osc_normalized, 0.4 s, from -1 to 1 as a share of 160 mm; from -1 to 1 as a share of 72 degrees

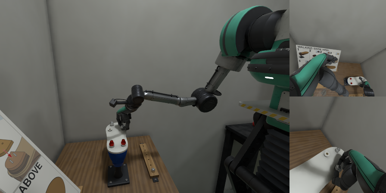R 467 -384 169, -1 0 -100, 40 -91 0, 10, tips 18 29 107, 18 63 108, 7 45 64, -10 43 57, -22 42 52. L 498 30 646, -4 -73 -68, -93 -22 29, 96, tips 15 12 123, 21 -106 124, 4 -106 125, -13 -107 122, -28 -104 102. Base. Camera 514 262 494, -23 -94 -24, -97 23 2

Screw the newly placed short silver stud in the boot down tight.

[0.013, 0.005, -0.003, 0.003, 0.003, 0.694, 0.71, -0.006, -0.003, -0.002, -0.006, 0.009, 0.000, 0.000, -0.001, 0.039, 0.001, -0.017, 0.026, -0.004, -0.004, 0.014, 0.000, 0.000, 0.000, 0.000, 0.000, 0.000, -1.00, 0.000, 0.000, 0.000, 0.000, 0.000, 0.000, 0.000, 0.000, 0.000, 0.000, 0.000, 0.000, 0.000, 0.000, 0.000, 0.000, 0.000, 0.000]
